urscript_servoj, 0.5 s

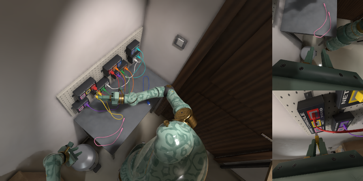R joints 47 43 -55 118 2 -32 159, 555 -75 1134, 80 60 1, 1 0 -100, 12. L joints 84 58 -89 93 136 -83 -48, 468 246 992, -9 -49 -86, -98 18 0, 26. Torso joints 377. Base. Camera 198 195 2103, 19 -42 -89, -80 -58 11
servoj([0.8134, 0.7428, -0.9633, 2.0606, 0.0434, -0.5500, 2.7798]) # right
rq_move(228) # right
servoj([1.4616, 1.0108, -1.5598, 1.6256, 2.3779, -1.4496, -0.8397]) # left
rq_move(195) # left
set_torso([0.377])
set_base([0.000, 0.000, 0.0000])

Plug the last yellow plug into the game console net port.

servoj([0.8168, 0.7341, -0.9522, 2.0398, 0.0662, -0.5370, 2.7506]) # right
rq_move(255) # right
servoj([1.4608, 1.0105, -1.5597, 1.6243, 2.3781, -1.4493, -0.8411]) # left
set_base([0.000, 0.000, -0.0001])
